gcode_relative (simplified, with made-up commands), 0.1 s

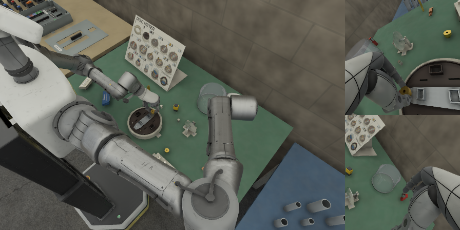R 524 -439 312, 0 0 -100, 87 50 0, 54, tips 11 2 134, 16 99 135, 7 47 80, -11 43 71. L 429 -80 70, 1 1 -100, -53 85 0, 7, tips 16 -34 134, 17 -67 135, 7 -48 68, -11 -47 60. Base. Camera 28 -598 1044, 40 36 -84, 68 -73 1

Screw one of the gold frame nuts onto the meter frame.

T1 G91 G1 X0.0 Y0.0 Z0.0 A0.0 B0.0 C0.0 S54.5
T2 G91 G1 X0.3 Y0.3 Z-0.4 A0.0 B0.0 C-12.9 S0.0
